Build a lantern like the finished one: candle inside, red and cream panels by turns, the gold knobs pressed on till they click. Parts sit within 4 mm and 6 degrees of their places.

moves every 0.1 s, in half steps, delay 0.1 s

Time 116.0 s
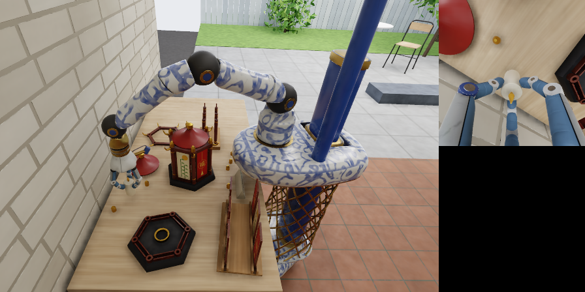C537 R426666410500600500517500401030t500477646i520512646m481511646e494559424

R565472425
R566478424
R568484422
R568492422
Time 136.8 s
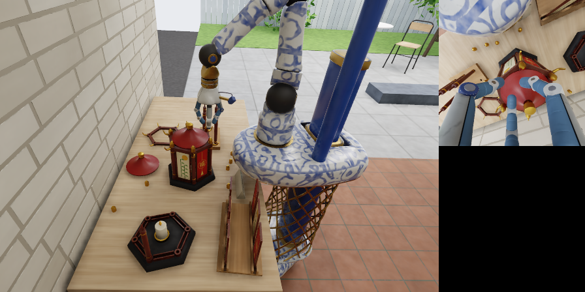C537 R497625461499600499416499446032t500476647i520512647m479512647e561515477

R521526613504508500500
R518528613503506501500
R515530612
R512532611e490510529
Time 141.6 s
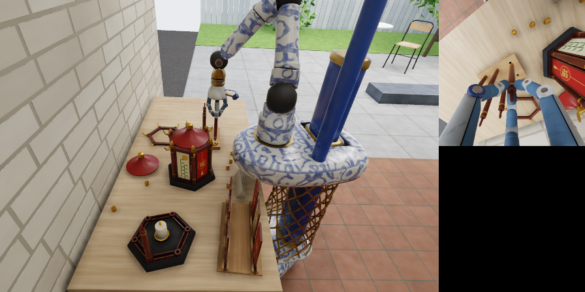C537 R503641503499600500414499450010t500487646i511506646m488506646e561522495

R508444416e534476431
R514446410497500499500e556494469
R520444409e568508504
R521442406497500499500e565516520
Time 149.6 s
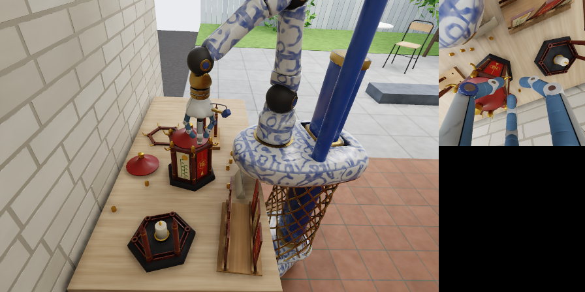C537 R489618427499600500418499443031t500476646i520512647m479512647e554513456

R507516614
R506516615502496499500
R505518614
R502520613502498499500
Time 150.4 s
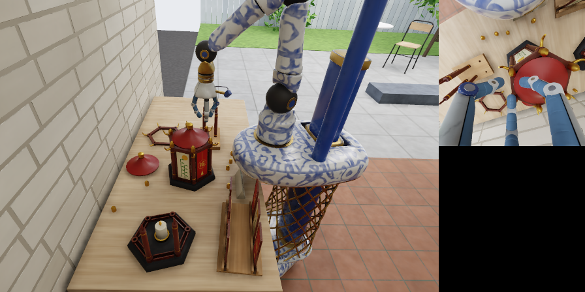C537 R492626474499600499421499439031t500476646i520512646m479512647e553513460

R496526614503498501500e420514471
R494528615503496501500e404522475
R491528615
R492530612
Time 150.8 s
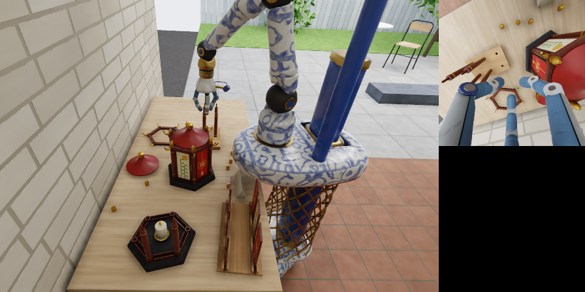C537 R491631498500600499423499437031t500476646i521512646m479512647e535517457

R490528601502498499500
R490526585
R492520561
R496514537503500501500
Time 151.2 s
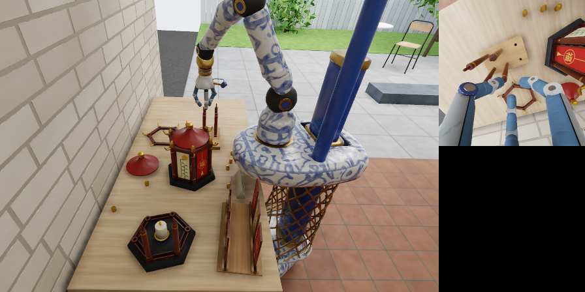C537 R489636516500600499423500436031t500476646i520512646m479512647e522522462

R498508515
R499502505
hold
hold
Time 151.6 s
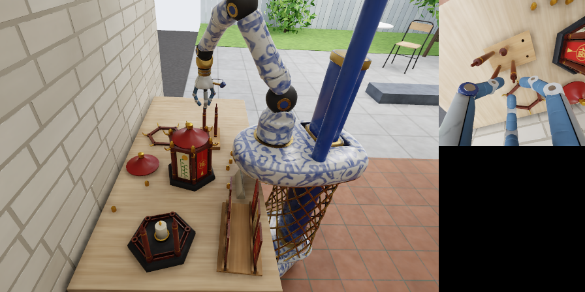C537 R488638521500600500423500436031t500476646i520512647m479512647e519525465

hold
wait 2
R500514496
R499530494
R500542496
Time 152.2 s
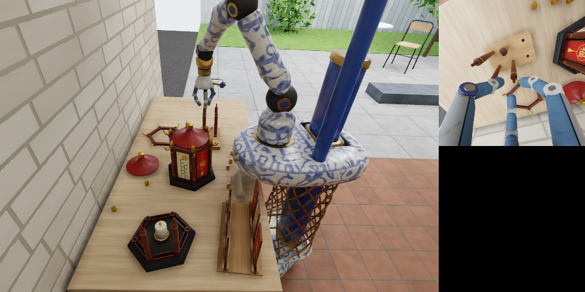C537 R488639520500600500423500436031t500476646i520512646m479512647e519525465

R501546497e470520508
R501542497
R499530498
R500516500
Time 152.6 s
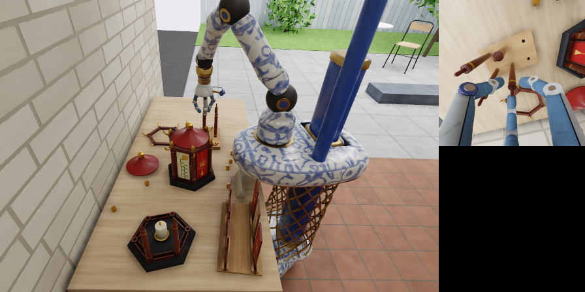C537 R488649519500600500423500436031t500476646i520512647m479512647e513529467

hold
hold
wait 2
Rt500502500i498499500m504498499
Rt500505500i496498500m506497499
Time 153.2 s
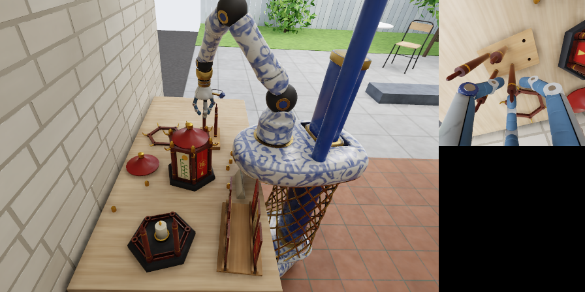C537 R488651519500600500423500436031t500476646i520512646m479512647e512530468

Ri496498500
Rt500505500i496498500m504498500
Rt500505500i496498500m504498500
Rt500505500i496498500m504498500
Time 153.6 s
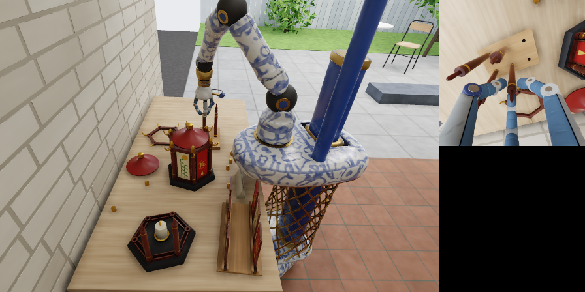C537 R488651519500600500423500436020t500482646i516509647m485508646e512530468

Rt500505500i496497500m504498500
Rt500505500i496497500m504498500
Rt500502499i497498498m503498498
Rt500506496i491495494m509495494
Rt500511493i485491490m515492490
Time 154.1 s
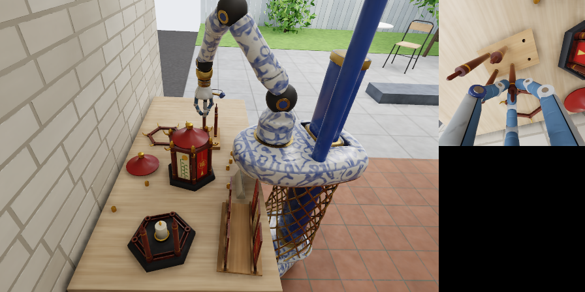C537 R488651519500600500423500436013t500486647i513508647m488507647e512530468

Rt500512493i484491490m515491490
R500498500m515492491
R500488500
R500478500t500511495
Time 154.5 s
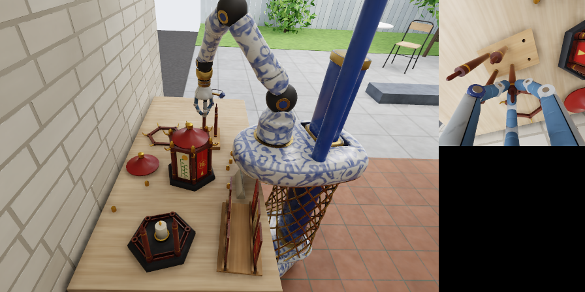C537 R488651519500600500423500436010t500487645i512507646m489506645e512530468

R500470500
R500468500
R500480500
R500494500
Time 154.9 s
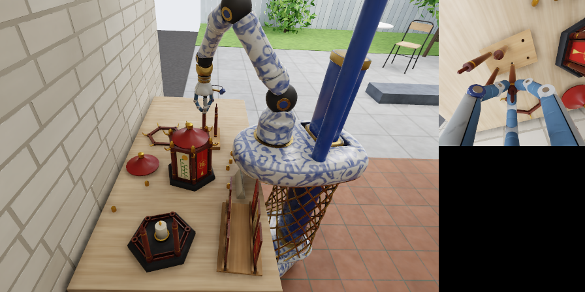C537 R488645519500600500423500436010t500487646i512507646m489506645e515527466

hold
hold
R495494487
R487490470
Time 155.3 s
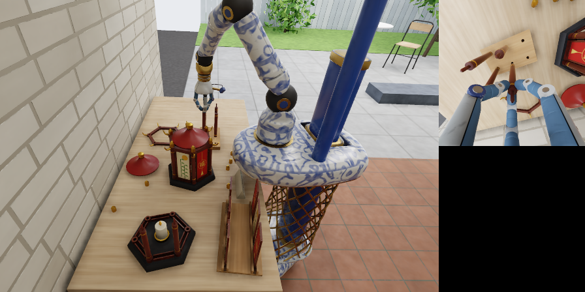C537 R488644519500600500423500436010t500487646i512507646m489506645e516527466

R471482447
R453476433
R435472425
R424472422e496504451
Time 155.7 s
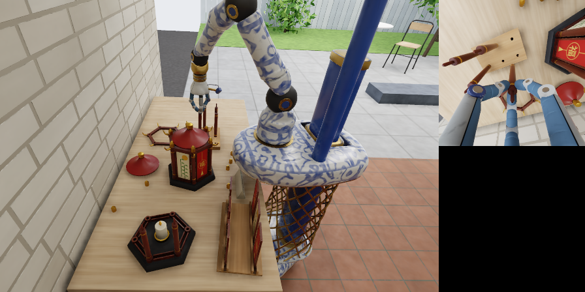C537 R480640507500600501423500436010t500487646i512507646m489506645e518525457

R417472423
R415474427
R413476428
R417480426
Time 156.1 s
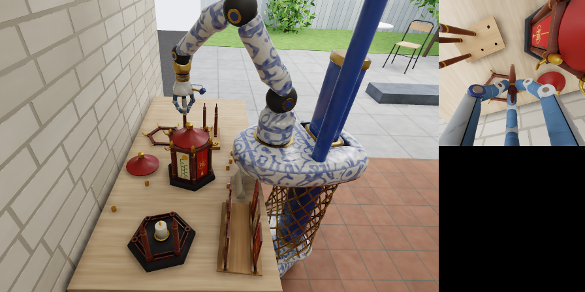C537 R463634491501600501423501436010t500487646i512507646m489506645e515527448

R422482419
R429484412e482522457
R441490405
R453494398
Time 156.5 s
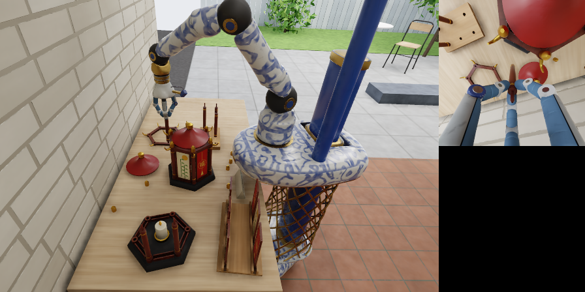C537 R448631476501600500423501436010t500487646i512507646m489506645e512531442

R469498393
R480502388
R488504386
R494508385e512514449
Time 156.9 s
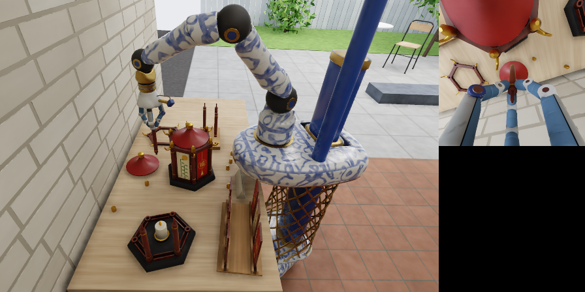C537 R440630450501600500423501436010t500487646i512507646m489506645e512534430

R500510386
R504510386t500511494m514492492
R507508387
R510510387
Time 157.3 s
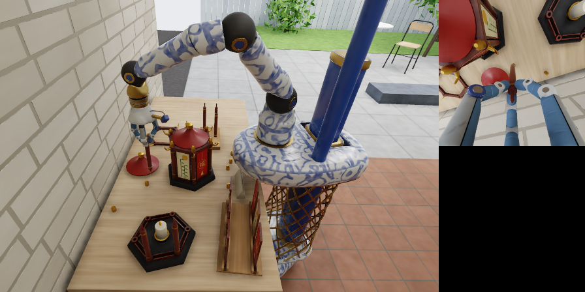C537 R440632428501600500423501436010t500487646i512507646m489506645e514537422

R511512389e512522453
R511512389e513526451
R512512386
R514512387
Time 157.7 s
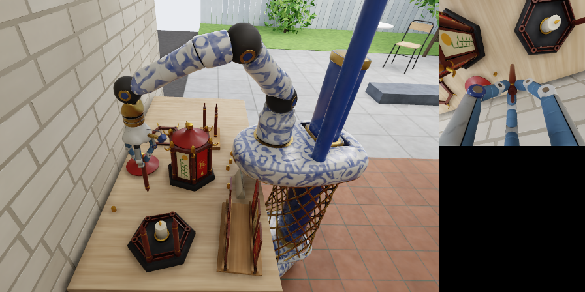C537 R443635404501600500423501436010t500488646i512507646m489506646e517541412

R514512387
R514512390
R513512400
R510510415
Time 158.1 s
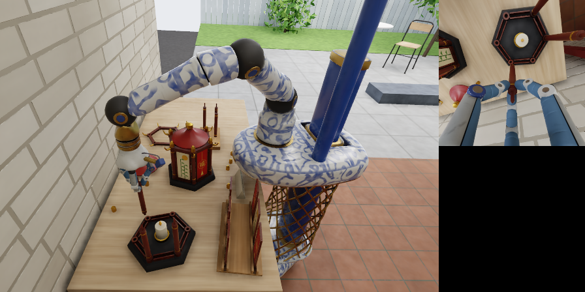C537 R446638377501600500423501436010t500488646i512507646m489506646e518551402

R506508440
R505506465e501522483
R500502484e504512491
R500500496
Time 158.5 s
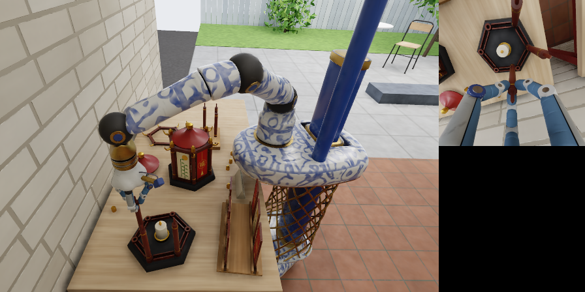C537 R447639366501600500423501436010t500488646i512507646m489506646e518555399

hold
hold
hold
hold
hold
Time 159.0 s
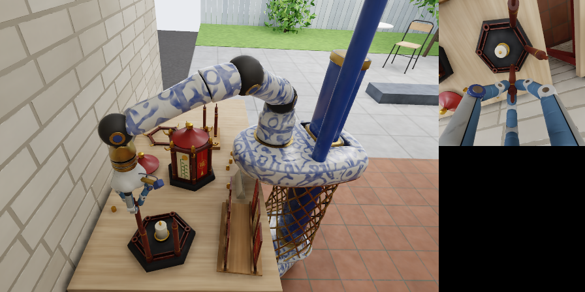C537 R447639366501600500423501436010t500488646i512507646m489506646e518555398

R482504497
R465510493498498501500
R466514494
R482514497
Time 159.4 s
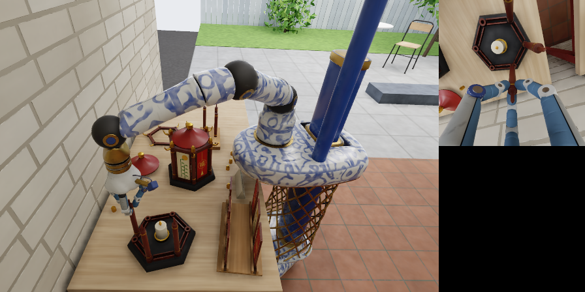C537 R442641365501600499424500435010t500488646i512507646m489506646e514560399

R493516500
R497518499
R500520500
R501518502
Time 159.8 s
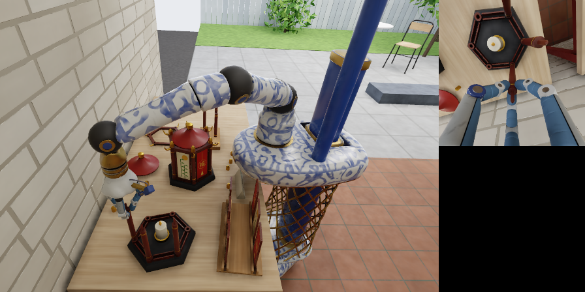C537 R441645365501600499424500435010t500488646i512507646m489506646e512562398

R500510500
R500502500
hold
hold
hold
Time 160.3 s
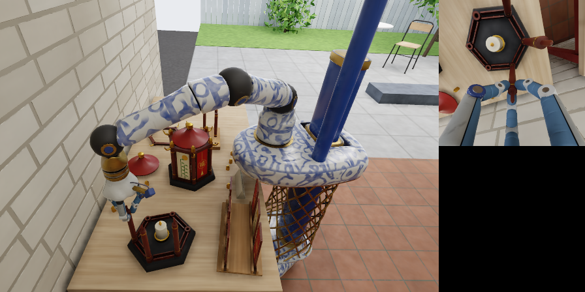C537 R441646365501600499424500435010t500488646i512507646m489506646e512563398

Rt500509496i488493494m511494495
Rt500503498i496498498m504498498
Rt500499500i501500500m499500500
Rt500499500i501501500m499501500
Rt500498500i501501500m499501500
Rt500498500i502501500m498501500
Rt500494500i505503500m495503500
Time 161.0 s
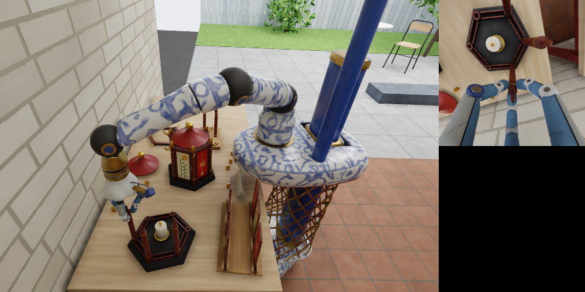C537 R441646365501600499424500435015t500485646i514509646m487508646e512563398

Rt500492500i506503500m493504500
hold
hold
hold
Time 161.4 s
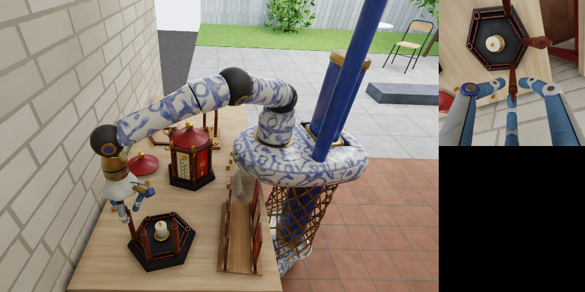C537 R441646365501600499424500435029t500477646i520512646m481511646e512563398

hold
R500492500
R500480500
R500462500
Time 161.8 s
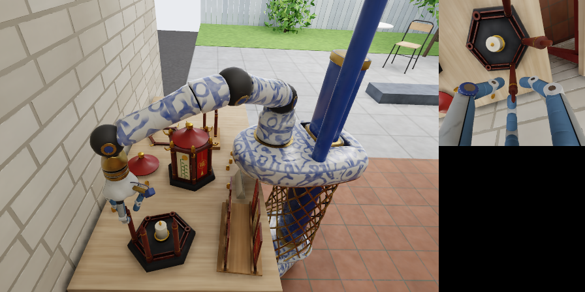C537 R441645364501600499424500435031t500477646i520512646m480512646e512562398

R502444503500502500500
R506426515
R512416532500504500500
R523420558500506500500
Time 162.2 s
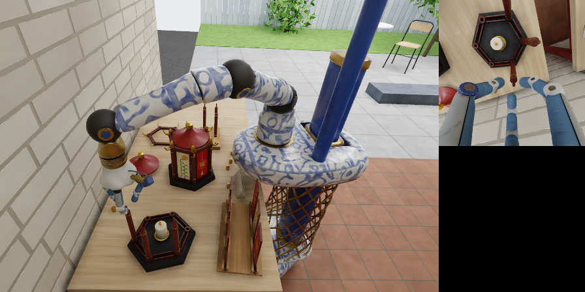C537 R442632367500600499423500436031t500477646i520512646m480512646e515554402

R532432581499506498500e546424531
R537446594502506499500e549426536
R540458599502506499500e547430544
R541468604502506499500e546434550
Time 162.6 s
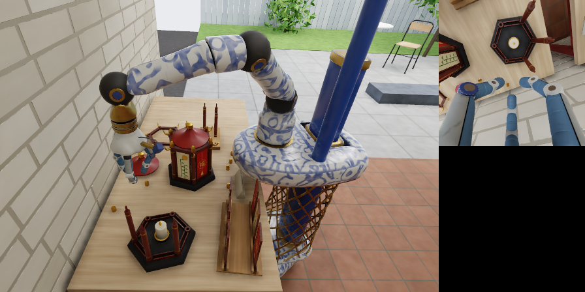C537 R447620381500600498421499439031t500477646i520512646m480512646e523541407

R541474608502506499500e542442552
R543482607502506499500
R543486607503508498500
R543490607503508498500
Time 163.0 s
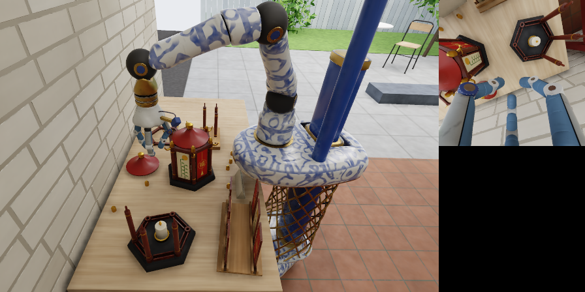C537 R457614406500600498418499443031t500477646i520512646m480512646e535525422

R543494607502506499500
R544498609502506499500
R542502610502508499500
R544506609502508499500
